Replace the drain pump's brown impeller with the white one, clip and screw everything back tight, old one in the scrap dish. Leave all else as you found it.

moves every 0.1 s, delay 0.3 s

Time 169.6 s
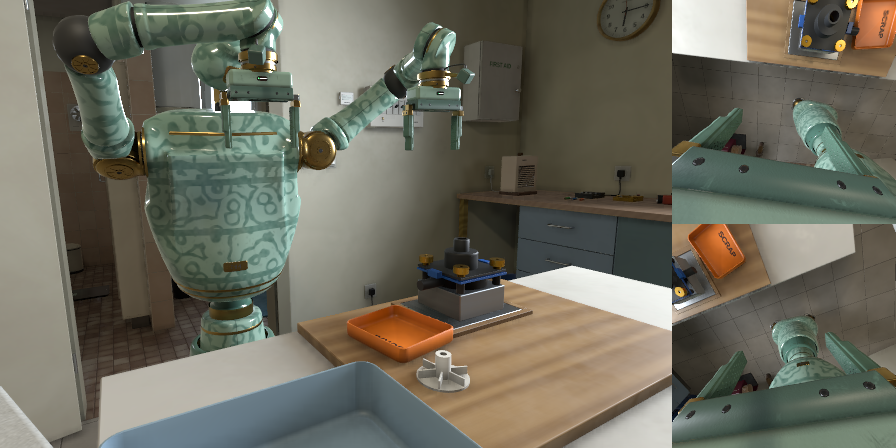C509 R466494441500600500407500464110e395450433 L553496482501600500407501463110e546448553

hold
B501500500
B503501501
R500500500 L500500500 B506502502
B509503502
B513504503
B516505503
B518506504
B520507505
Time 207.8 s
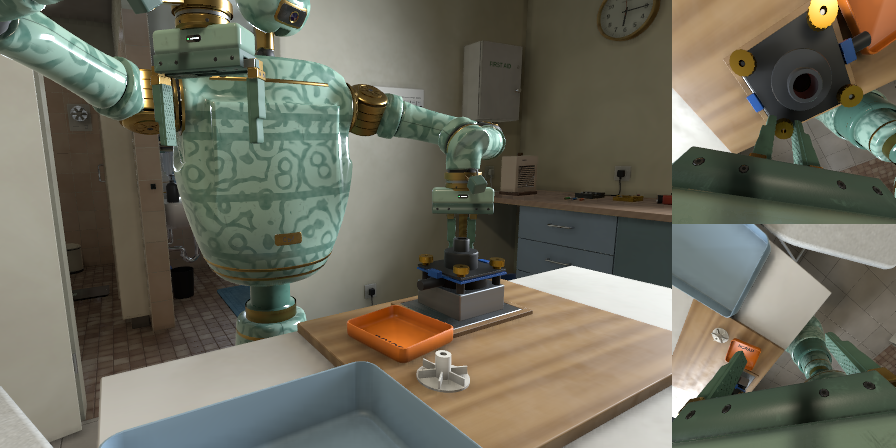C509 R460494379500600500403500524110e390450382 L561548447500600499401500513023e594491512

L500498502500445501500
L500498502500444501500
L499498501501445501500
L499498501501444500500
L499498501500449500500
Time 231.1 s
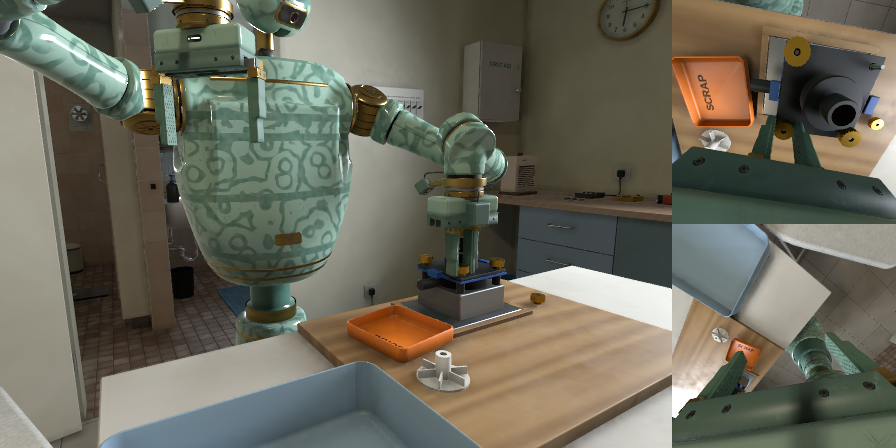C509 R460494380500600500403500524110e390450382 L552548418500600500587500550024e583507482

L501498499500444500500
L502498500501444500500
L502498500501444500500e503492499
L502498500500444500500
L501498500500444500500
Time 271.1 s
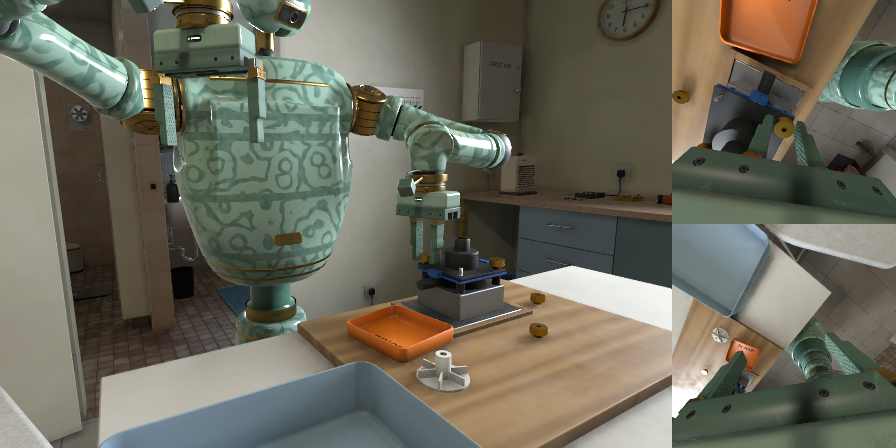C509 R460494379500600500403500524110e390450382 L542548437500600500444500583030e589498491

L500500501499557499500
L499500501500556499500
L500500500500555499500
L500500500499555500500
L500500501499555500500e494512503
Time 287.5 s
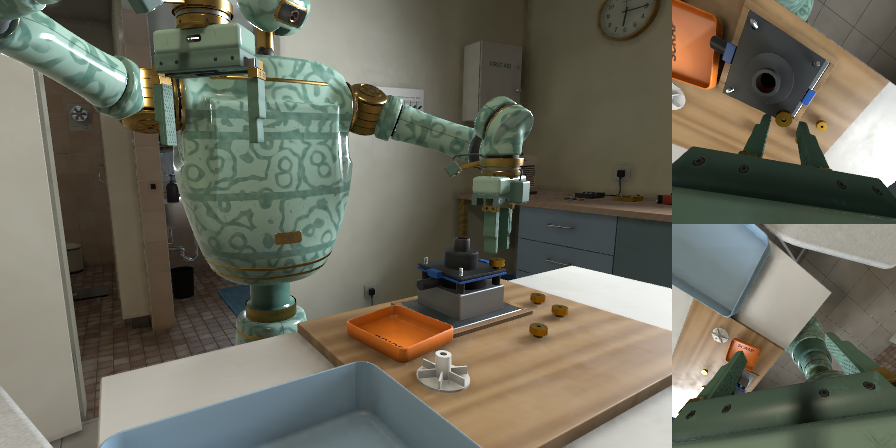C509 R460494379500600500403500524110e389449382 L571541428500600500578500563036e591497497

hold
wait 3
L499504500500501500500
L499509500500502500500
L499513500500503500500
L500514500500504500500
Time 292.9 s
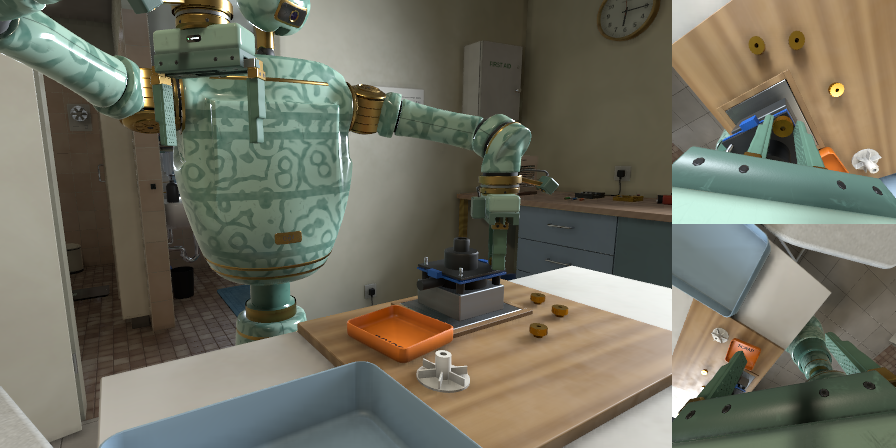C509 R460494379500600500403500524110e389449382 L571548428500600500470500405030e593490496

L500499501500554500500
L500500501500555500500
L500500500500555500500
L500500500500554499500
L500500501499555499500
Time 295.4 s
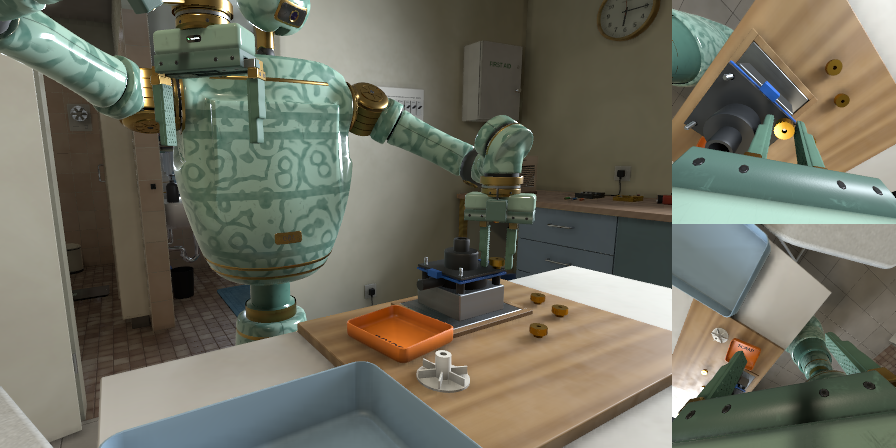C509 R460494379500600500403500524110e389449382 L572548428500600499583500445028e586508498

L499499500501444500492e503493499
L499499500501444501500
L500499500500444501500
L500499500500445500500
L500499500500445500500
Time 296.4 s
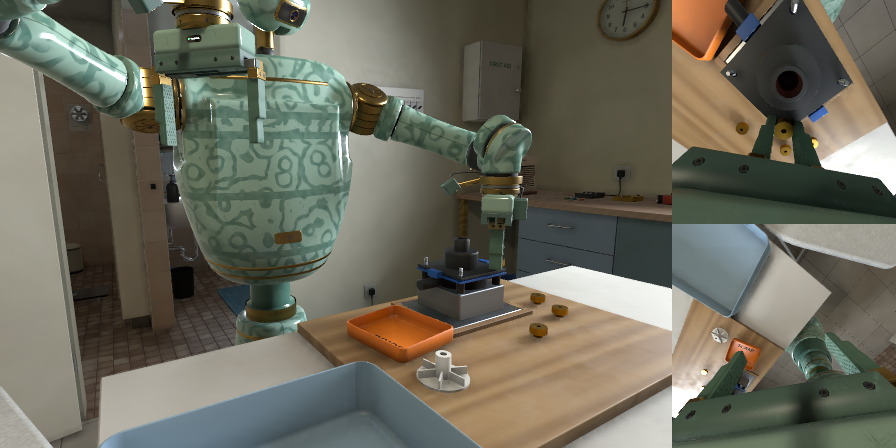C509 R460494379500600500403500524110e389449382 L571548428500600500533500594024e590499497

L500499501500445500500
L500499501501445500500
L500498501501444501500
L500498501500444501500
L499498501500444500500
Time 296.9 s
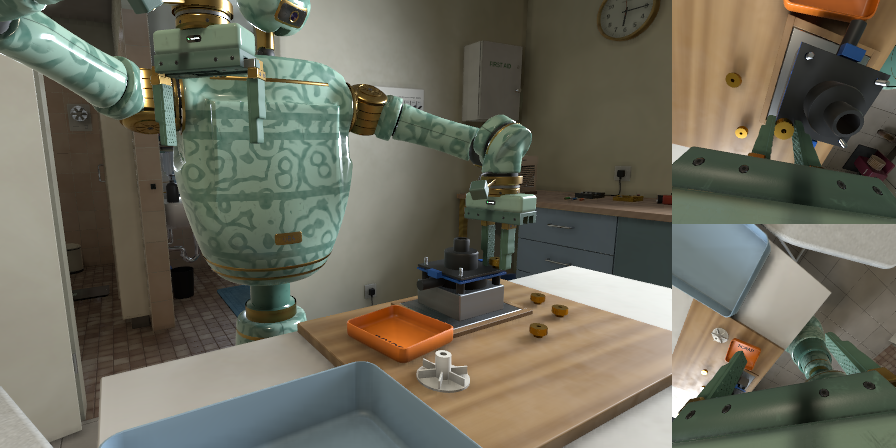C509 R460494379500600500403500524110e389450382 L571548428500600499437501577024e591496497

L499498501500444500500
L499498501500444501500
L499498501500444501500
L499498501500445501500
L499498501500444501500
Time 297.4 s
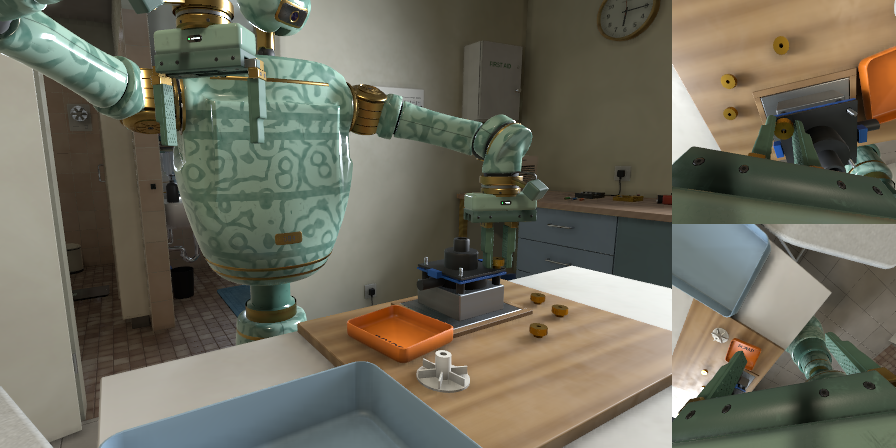C509 R461494379500600500403500524110e390450382 L572548428500600500400500496024e592493497

L498498501500445501500
L498498500500445501500
L498498500500444501500
L498498500500448501500
L498498500500467501500
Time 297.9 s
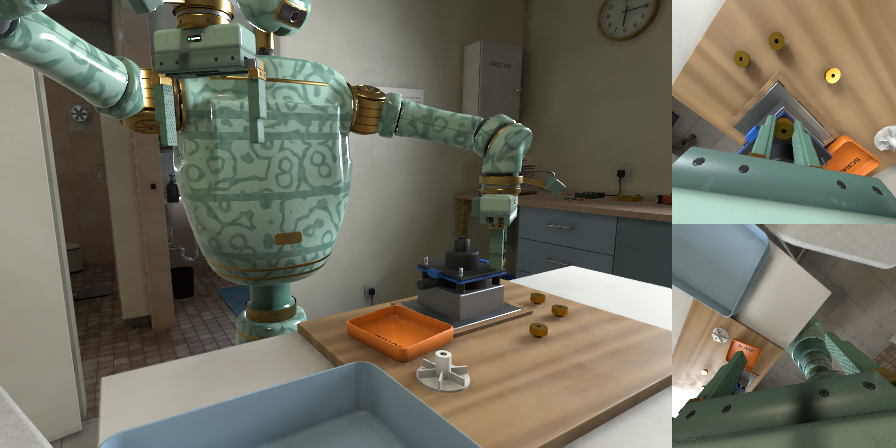C509 R461494379500600500403500524110e390450382 L572548428500600500461500408024e593489496

L498498500500488500500
hold
hold
L498498499500523500510e499506502
L498498499500546500506
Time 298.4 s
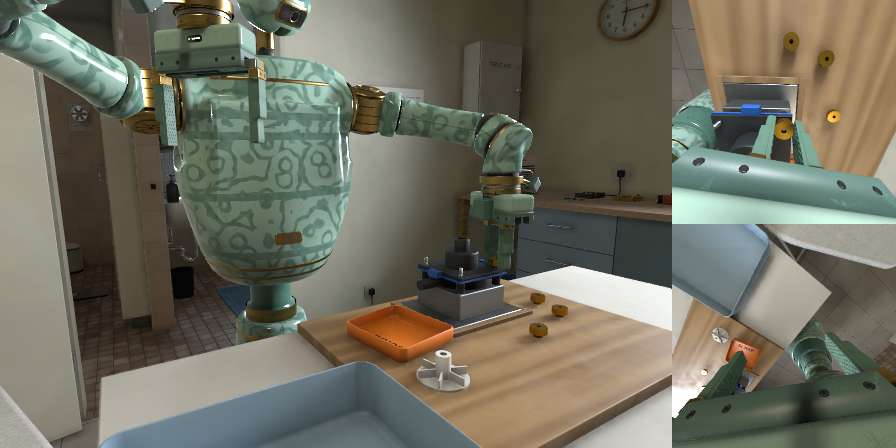C509 R461494379500600500403500524110e390450382 L572548428500600500530500405024e593487496

L498498500500556500500
L500500501500556500500
L500501501500555500500
L500500500500555500500
L500500500500555500500
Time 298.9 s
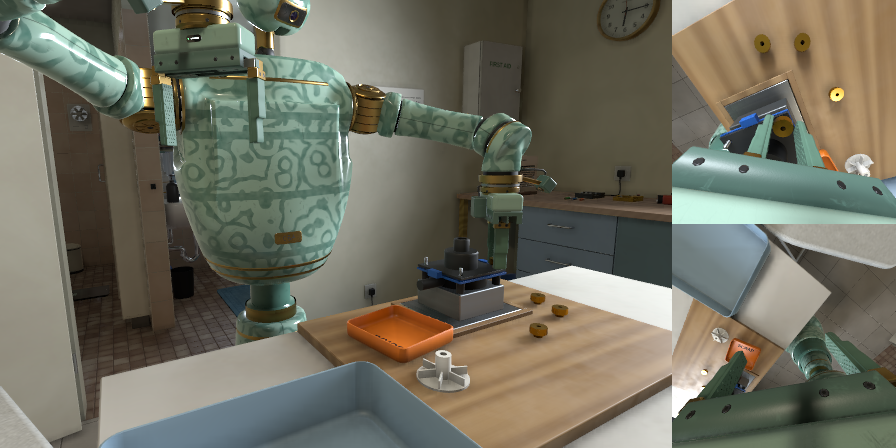C509 R460494379500600500403500524110e389449382 L571548428500600500478500403030e593489496

L500499500500555500500
L500499501500556500500
L500500501500556500500
L500500501499555500500
L500500501499555499500
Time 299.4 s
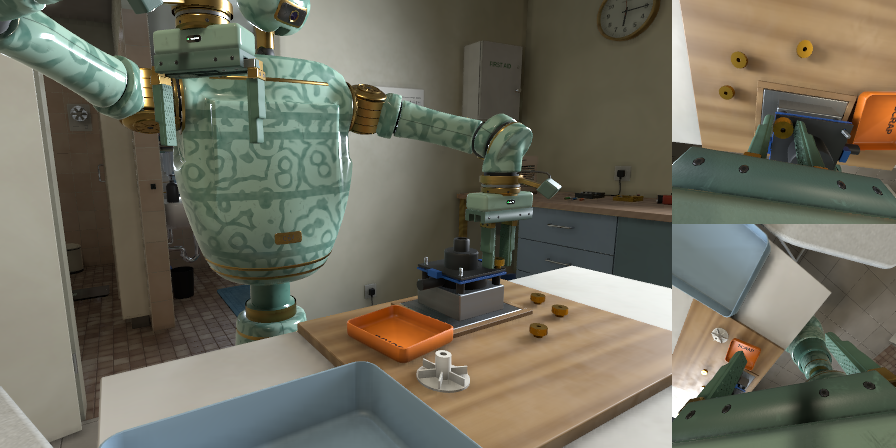C509 R460494379500600500403500524110e389449382 L571548428500600500405500468030e592492497

L500499500500555499500
L499500500500556500500e497509500
L500500500500556500500
L500500501500556500500
L500499501499556499500
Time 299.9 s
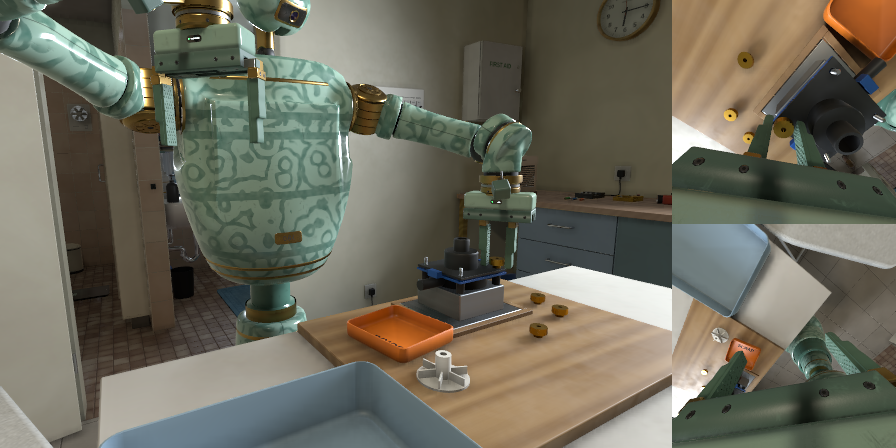C509 R460494379500600500403500524110e389449382 L572548428500600500423500564030e591495497

L500500501499555500500
L500500501500555500500
L500500500500555500500
L500500500499555499500e496510500
L499500501499555500500
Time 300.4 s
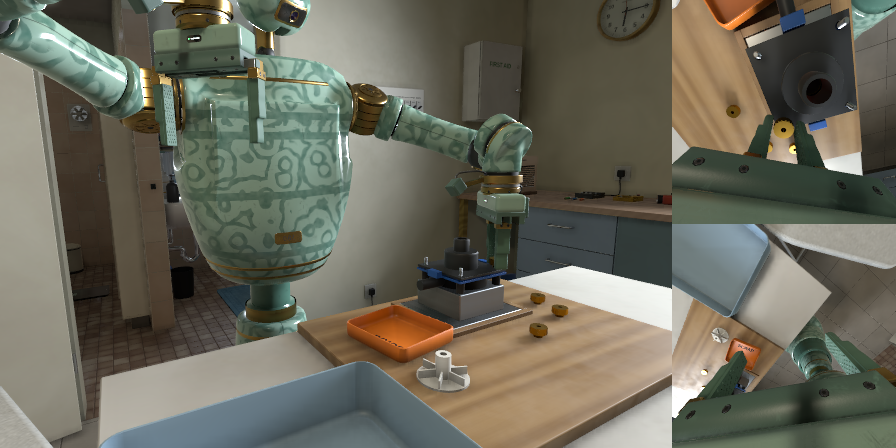C509 R460494379500600500403500524110e390449382 L572548428500600500515500599030e590499498

L500499501500555500500
L500499500500556500500
L500500500499555500500
L500500501499555500500e494511501
L500500501499555499500
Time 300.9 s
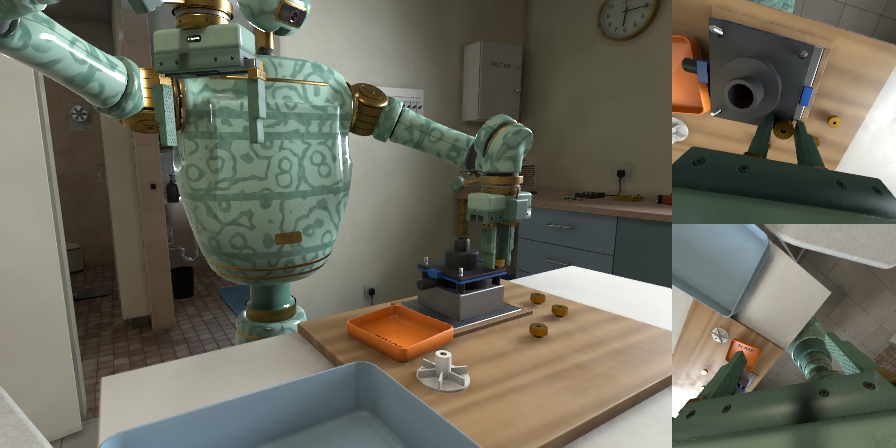C509 R460494379500600500403500524110e390450382 L572548428500600500592500539030e589503497

L500500501500548499487
L499499500500510500500
L499499500500469500500
L499499500500448500500
L499499500500444501500e504493500
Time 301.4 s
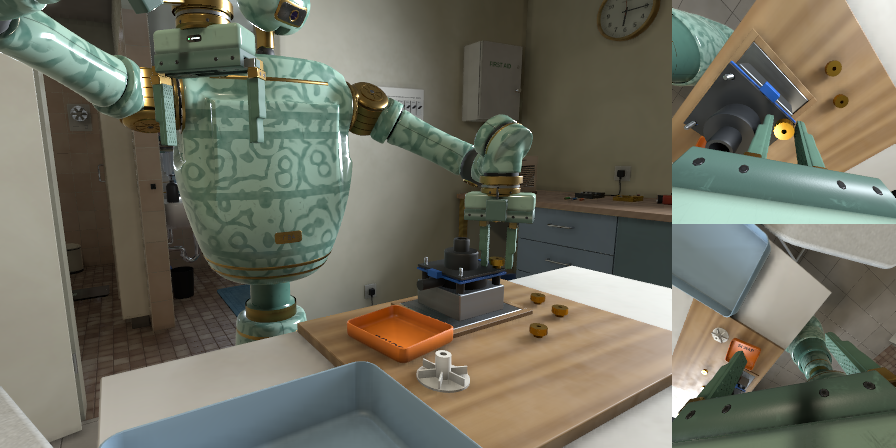C509 R460494379500600500403500524110e389449382 L572548428500600500584500445025e586507498

L500499500500445501492
L500499500500444500500
L500499499500444500500
L500499499500444500500
L501499499500444501500
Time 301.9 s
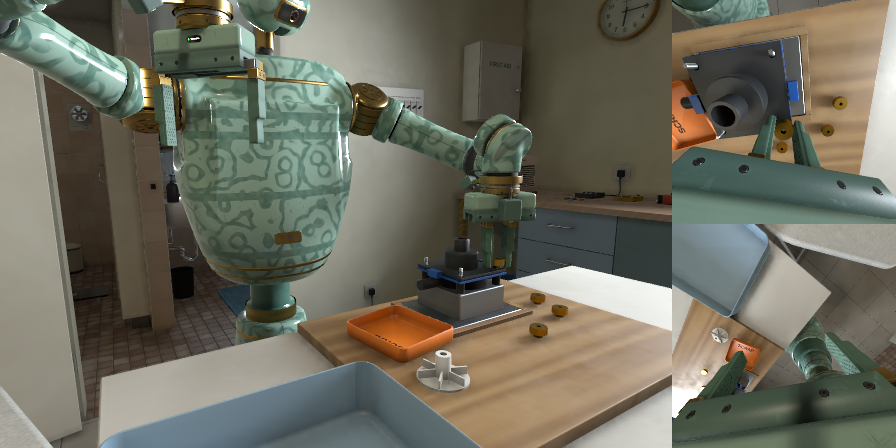C509 R460494379500600500403500524110e389450382 L571548428500600500597500522024e588504498

L501499500500444501500
L501499500500445500500
L501499500501445500500
L501499500501445500500e501496499
L501499500500444500500
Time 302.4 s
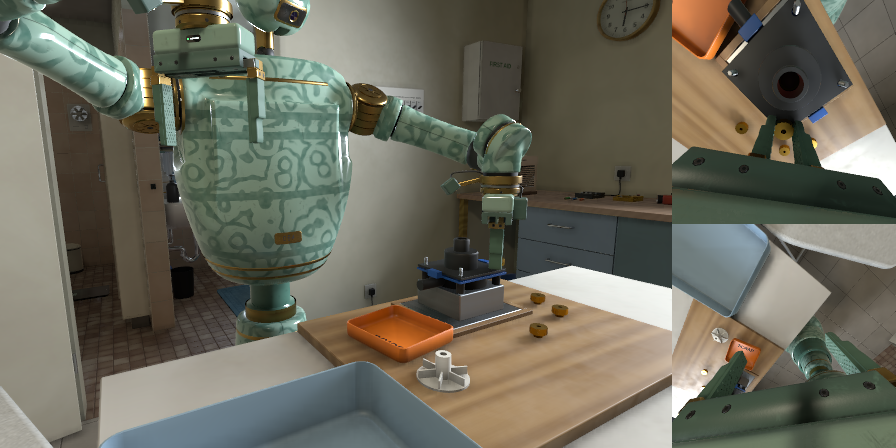C509 R460494379500600500403500524110e389449382 L571548428500600500541500591024e590499498

L501499501500444500500
L501499501501445500500
L501499501501445500500
L500498501500444500500
L500498502500445500500
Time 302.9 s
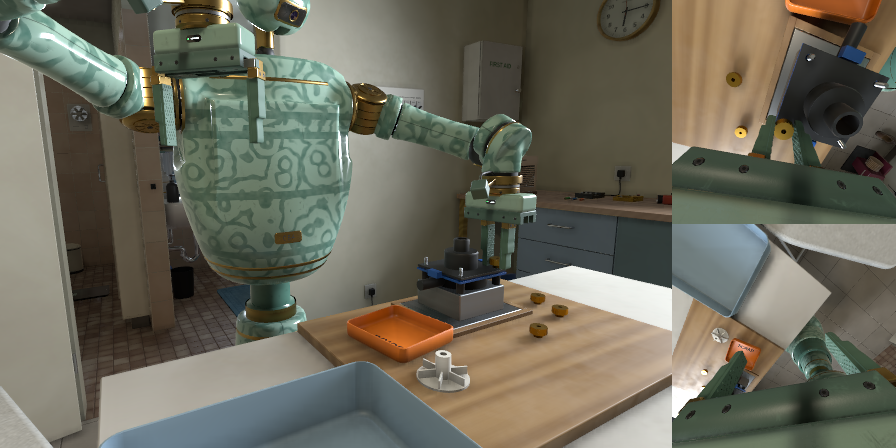C509 R460494379500600500403500524110e389449382 L571548428500600499435500576024e591496497

L500498502500445501500
L500498502500445501500
L499498502500444501500
L499498501500444501500
L498498501500444501500
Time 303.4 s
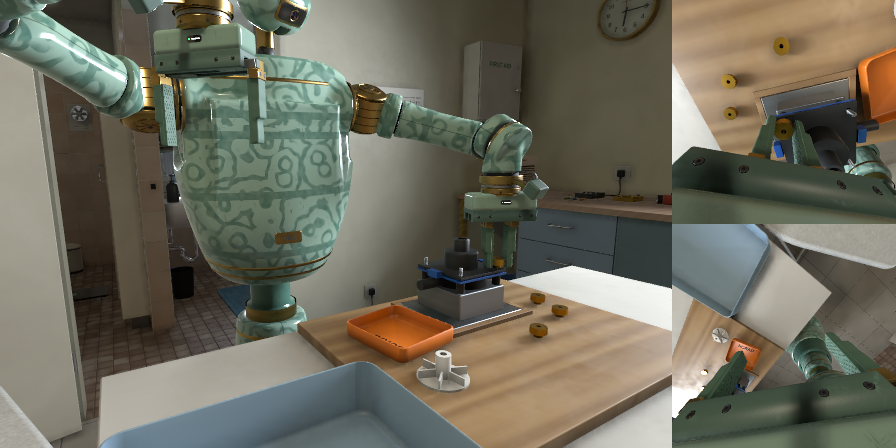C509 R461495379500600500403500524110e390449382 L572548428500600500400500496024e592492497

L498498501500444501500
L498498501500444501500
L498498501500445501500
L498498500500448501500
L498498500500467501500
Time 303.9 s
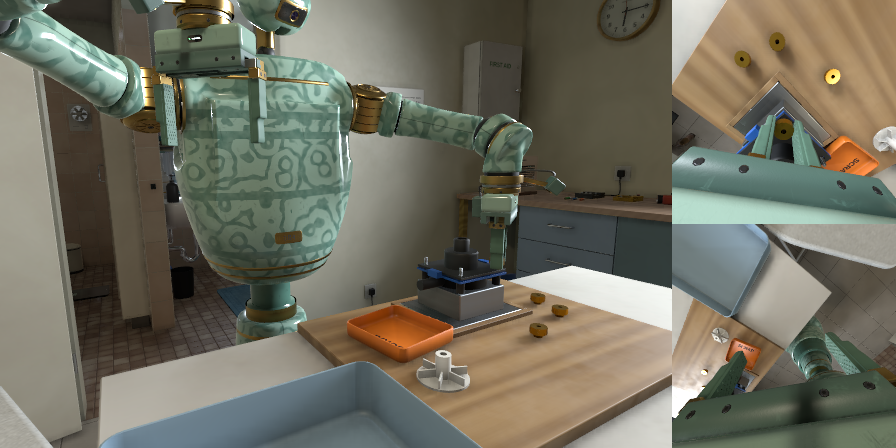C509 R461494379500600500403500524110e390449382 L572548428501600500462500408024e593489496

hold
hold
hold
L498498499500523500510
L498498499500546500506e499508501
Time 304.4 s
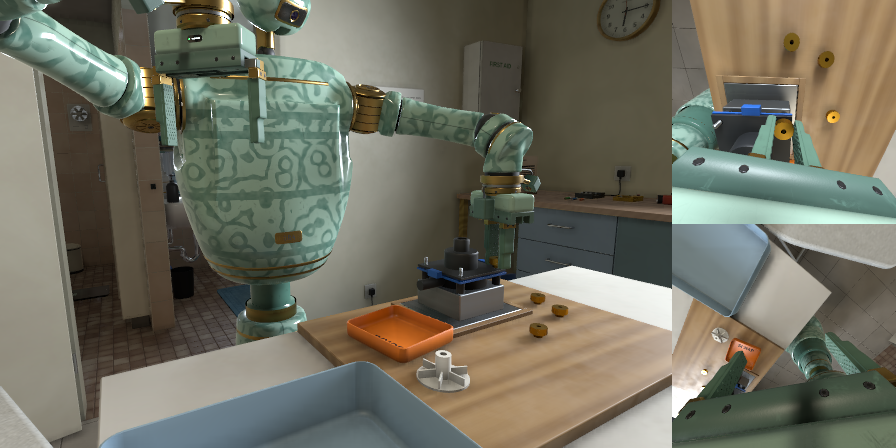C509 R461494379500600500403500524110e390449382 L572548428500600500530500405024e593487496

L498499500500556500500
L499500501500556500500
L500500501500556500500
L500500501500556500500
L500500500500556500500
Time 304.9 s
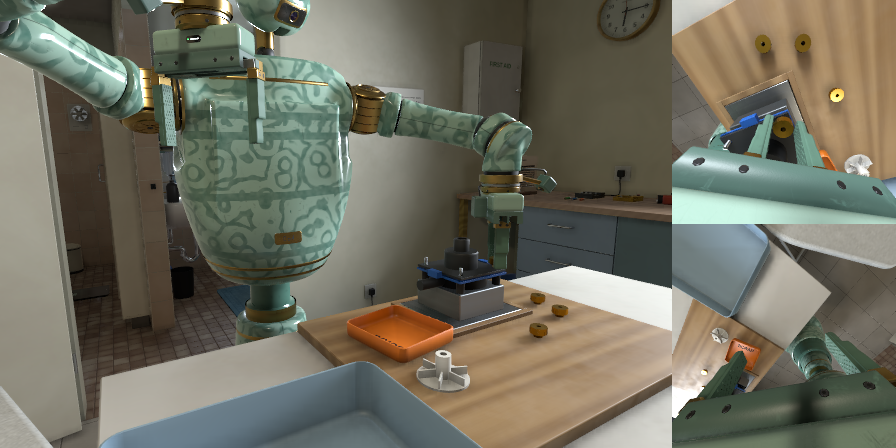C509 R460495379500600500403500524110e389450382 L571548428500600500479500402030e593489496

L500500500500556500500
L500500501500556500500
L500500501500555500500
L500499500499556500500
L500499501499555499500
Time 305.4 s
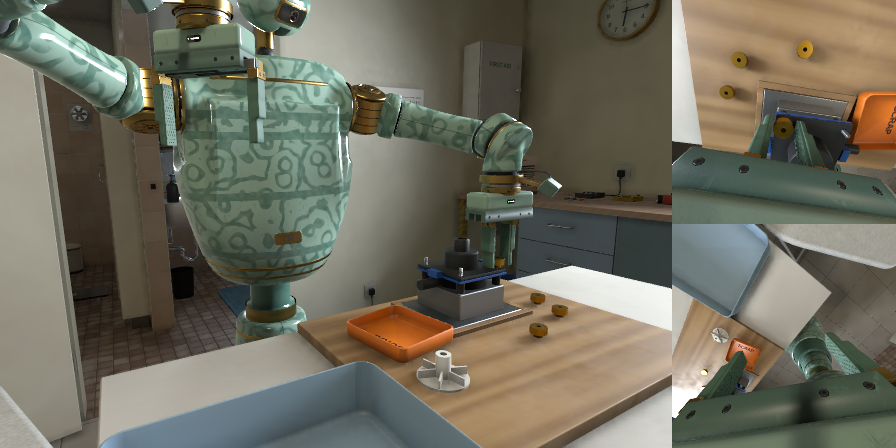C509 R460494379500600500403500524110e389450382 L572548428500600500405500468030e592492497

L500499501500555499500
L499500501500556499500
L499500500500555500500e497509500
L500500500500556500500
L500500501500556500500
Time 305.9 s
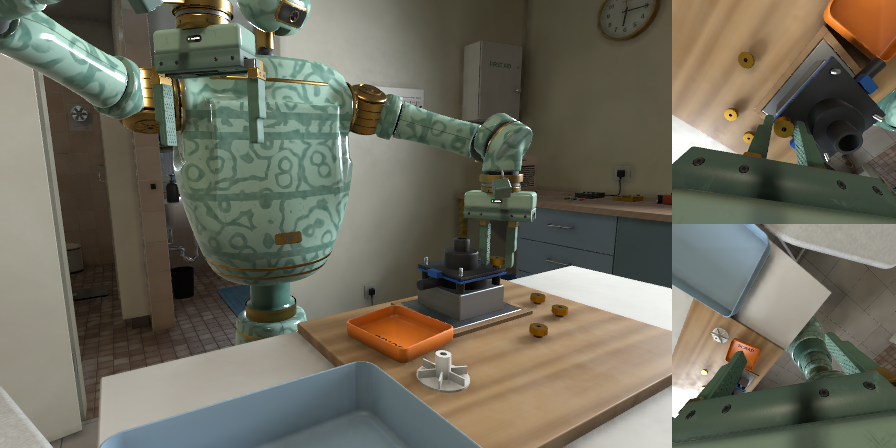C509 R461494379500600500403500524110e390450382 L572548428500600500423500564030e592495497

L500500501500556500500
L500499500499555500500
L500500500499555500500
L500500501499555499500e496510501
L500500501500555499500
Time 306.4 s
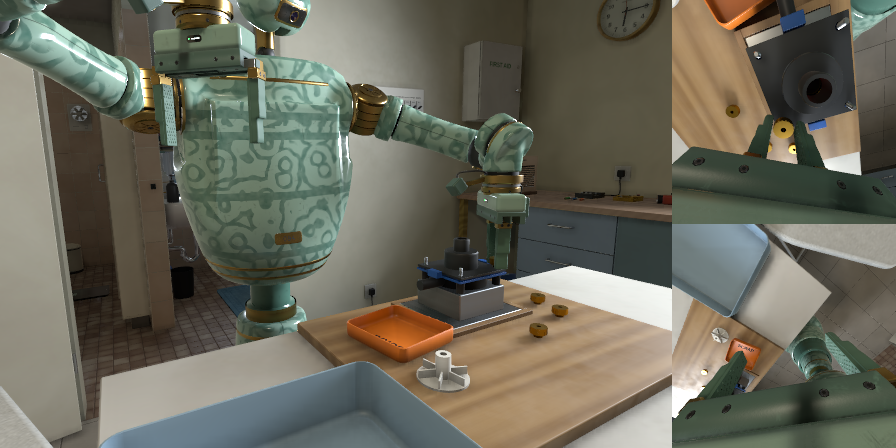C509 R461494379500600500403500524110e390450382 L572548428500600500514500599030e590498497

L500500501500555500500
L500499500500556500500
L500500501499556500500
L500500501499556500500
L500500501500556500500e494511500
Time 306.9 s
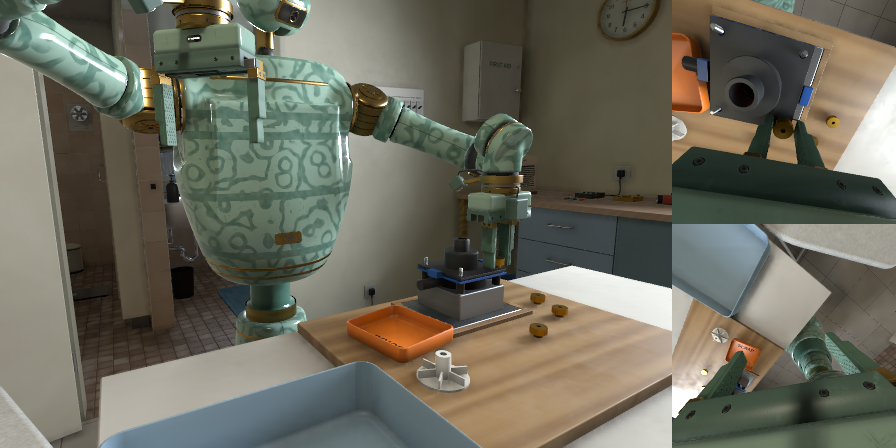C509 R460494379500600500403500524110e390450382 L572548428500600500592500540030e589503497

L500500500500548500487
L499500500500510500500
L499499500500469500500
L499499500500448500500
L499499500500444500492
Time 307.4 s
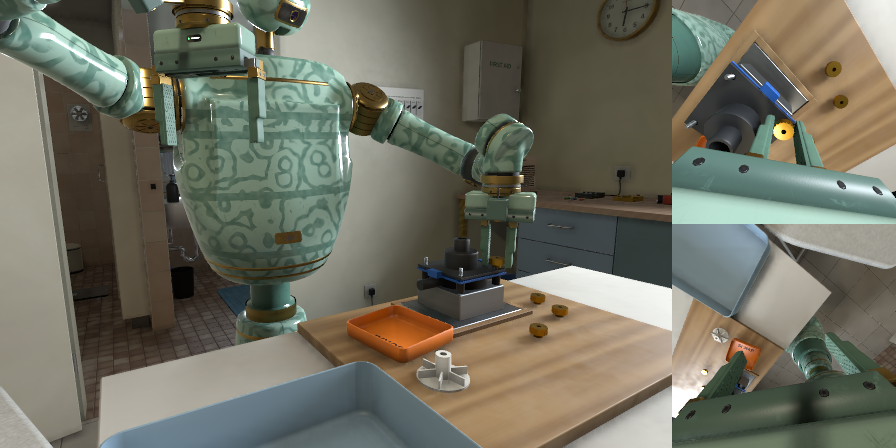C509 R461494379500600500403500524110e389449382 L572548428500600500588500452027e586507497

L500499500500444500500
L500499500500444500500e503494499
L500499499501444500500
L501499499501445500500
L501499499500443500500
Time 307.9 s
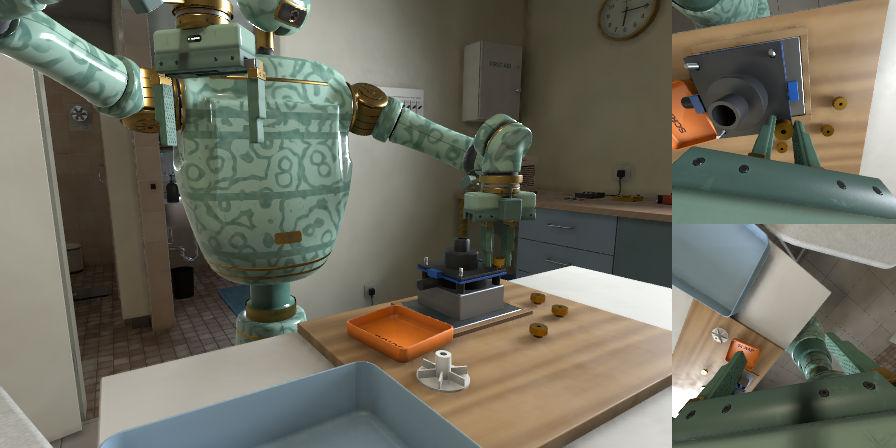C509 R460494379500600500403500524110e389449382 L571548428500600500597500523024e588503498

L501499500500444500500
L502499500500445500500
L502499500500444500500
L502499500500445500500
L502499501500445500500
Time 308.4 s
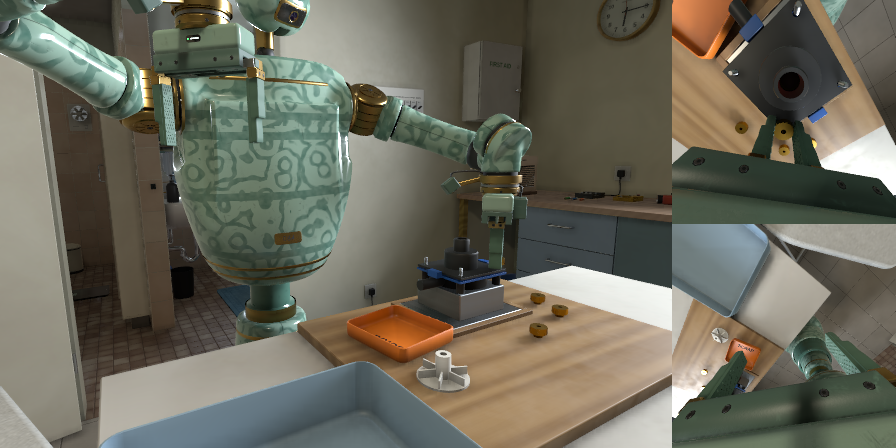C509 R460494379500600500403500524110e389450382 L571548428500600500540500592024e590499497

L502499501501444500500
L501499501501444500500e501496499
L501498502501444500500
L501498502501444500500
L501498502500445500500
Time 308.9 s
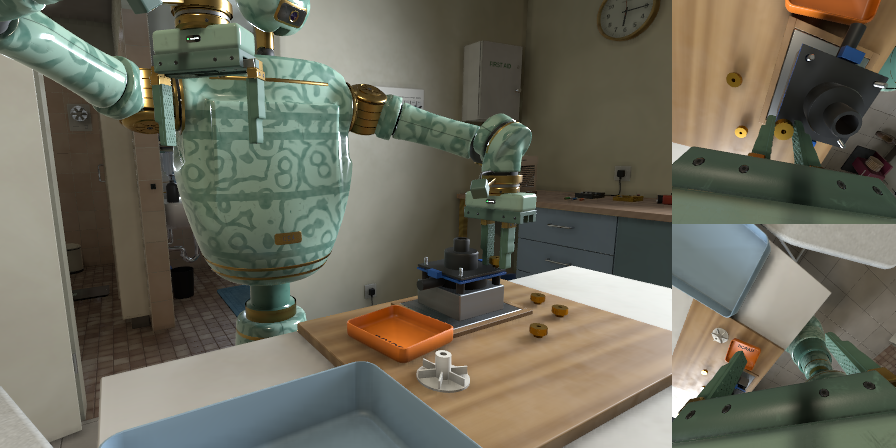C509 R460494379500600500403500524110e389450382 L571548428500600500435500576024e591495497

L500498502500445500500
L500498502501444501500
L500498502500444501500
L499498502500444501500
L499498502500444501500
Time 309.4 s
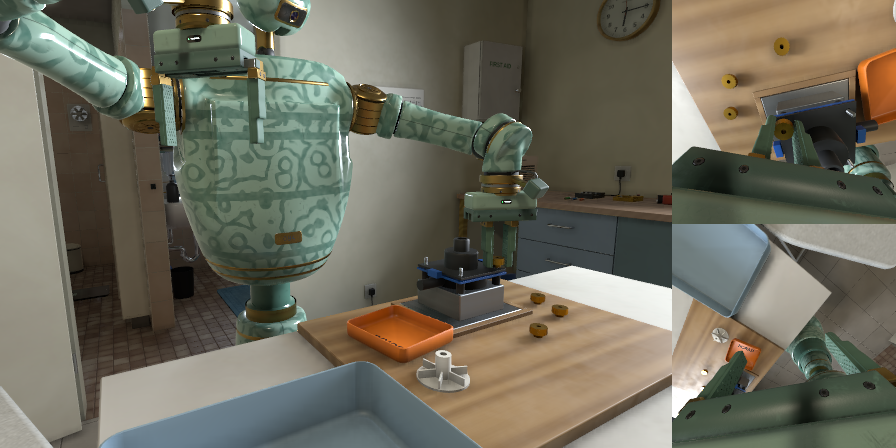C509 R461494379500600500403500524110e390449382 L572548428500600499401500485024e592492497

L498498502500444501500
L498498501500444501500
L498498501500445501500
L498498501500449501500
L498498500500467501500
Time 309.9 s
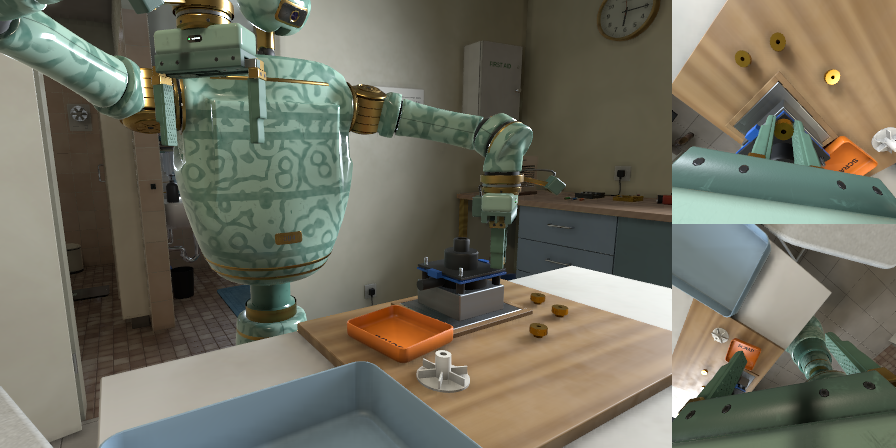C509 R461494379500600500403500524110e390449382 L572548428500600500463500407024e593489496

hold
L498498500500498500500
hold
hold
L498498500500523501510
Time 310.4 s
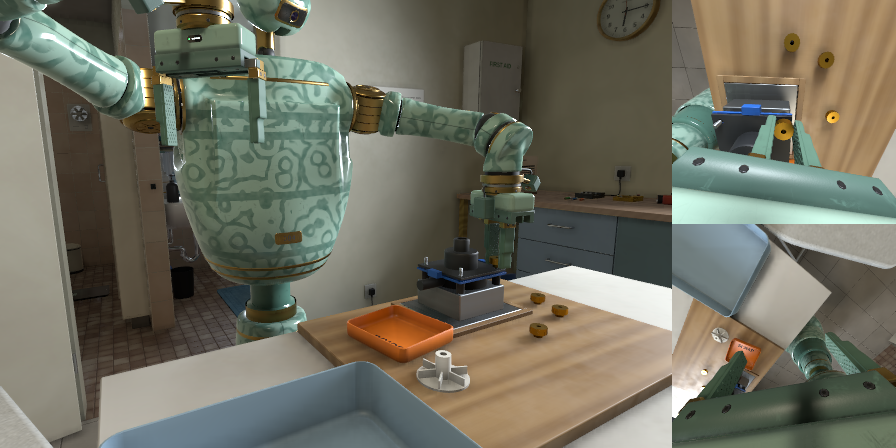C509 R461494379500600500403500524110e390449382 L572548428500600500531500405024e593487496

L498498500500546501506
L499499500500556500500
L499500500499557500500
L500500501500556500500e498509502
L500499501500556499500
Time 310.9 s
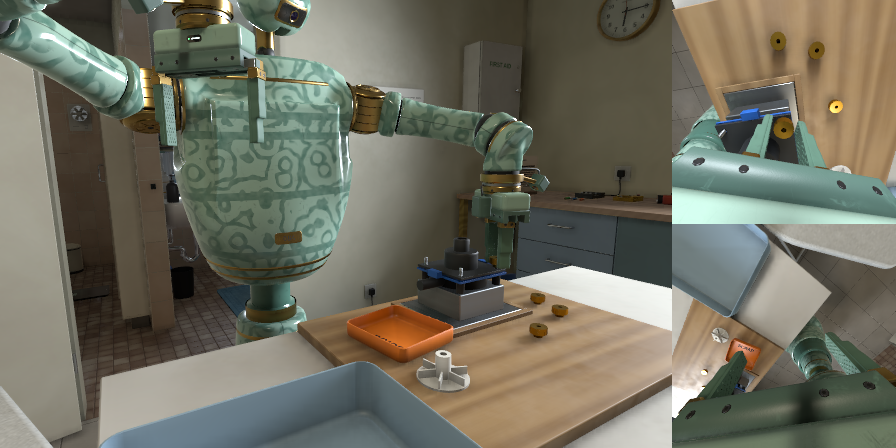C509 R460494379500600500403500524110e389449382 L572548428500600500501500400030e593487496

L500500500500555499500
L500500500500555500500
L500500500500556500500
L500500501500555500500
L500499501500556500500
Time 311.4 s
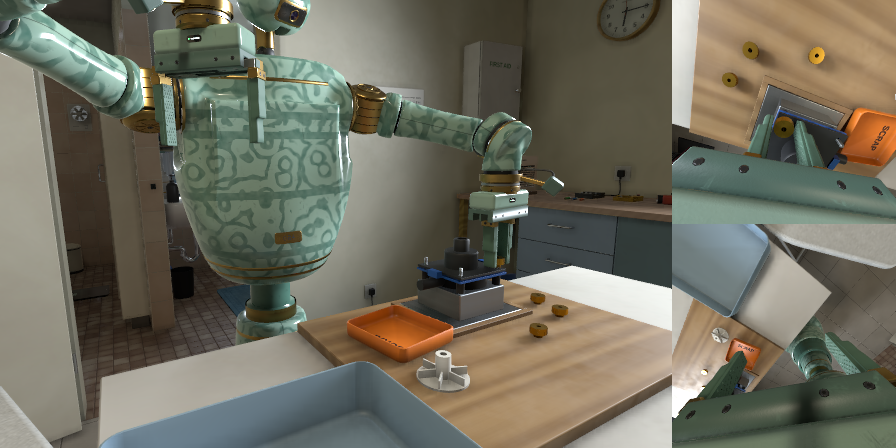C509 R460494379500600500403500524110e389449382 L572548428500600500414500448030e592491497

L500500501500555500500
L500500500499556500500
L500500500499556499500
L500499501500555499500
L499499501500555500500e497509500
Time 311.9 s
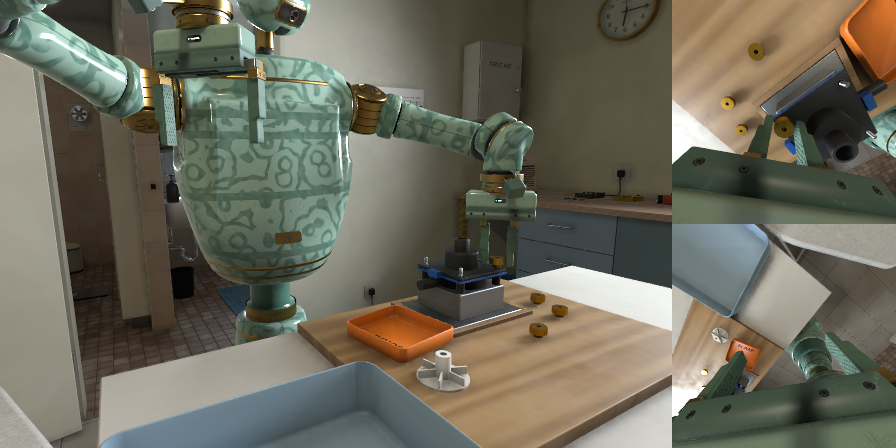C509 R460494379500600500403500524110e389449382 L572548428500600500407500537030e592494497

L499500501500556500500
L500500500499556500500
L500500500499556500500
L500500501500556499500
L500500501500555499500
